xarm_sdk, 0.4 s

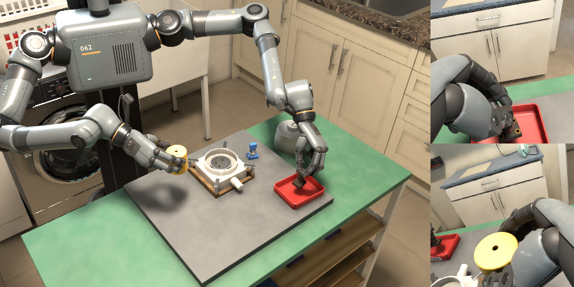R 575 87 186, -4 82 -57, 100 5 1, 48, tips 17 17 123, 27 81 125, 6 81 124, -14 43 57. L 678 431 115, 22 -42 -88, -90 -44 -1, 5, tips 17 -42 122, 25 -63 125, 6 -63 124, -14 -43 56. Camera 1435 -116 945, -73 27 -63, 35 94 0
right.set_servo_cartesian([574.6, 87.2, 186.0, 179.2, -55.1, 93.5])
right.set_gripper_position(426)
right.move_thumb(17.1, 16.7, 123.5)
right.move_index(26.7, 81.2, 124.7)
right.move_middle(5.6, 81.5, 124.5)
right.move_ring(-13.6, 43.0, 56.6)
left.set_servo_cartesian([677.6, 430.6, 115.1, -179.2, -28.4, -64.3])
left.set_gripper_position(42)
left.move_thumb(16.6, -42.0, 122.4)
left.move_index(25.0, -63.2, 124.7)
left.move_middle(5.6, -63.1, 124.4)
left.move_ring(-13.6, -43.1, 56.0)

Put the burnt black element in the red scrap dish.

right.set_servo_cartesian([574.6, 87.2, 186.1, 179.3, -55.1, 93.6])
right.set_gripper_position(297)
right.move_thumb(25.2, 71.8, 96.3)
right.move_index(23.7, 50.2, 117.6)
right.move_middle(5.6, 49.5, 113.2)
right.move_ring(-13.4, 42.6, 56.6)
left.set_servo_cartesian([677.5, 431.8, 110.3, -178.6, -28.4, -64.1])
left.set_gripper_position(0)
left.move_thumb(28.7, -88.5, 87.0)
left.move_index(23.0, -34.2, 110.6)
left.move_middle(5.6, -35.3, 107.6)
left.move_ring(-13.5, -43.1, 55.9)
